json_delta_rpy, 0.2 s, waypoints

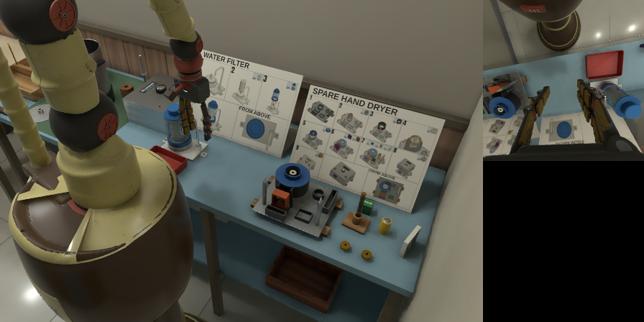R 387 85 230, 1 -2 -100, -7 100 -2, 62. Base. Camera -236 -666 969, 55 50 -67, 66 -75 -2

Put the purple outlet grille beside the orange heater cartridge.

{"arm": {"position": {"x": -10.8, "y": 56.2, "z": 1.6}, "rotation": {"roll": 0.9, "pitch": 0.1, "yaw": -1.4}, "grip": 0.49}, "base": {"forward": 0.0, "left": 0.2, "turn_left": 0.0}}
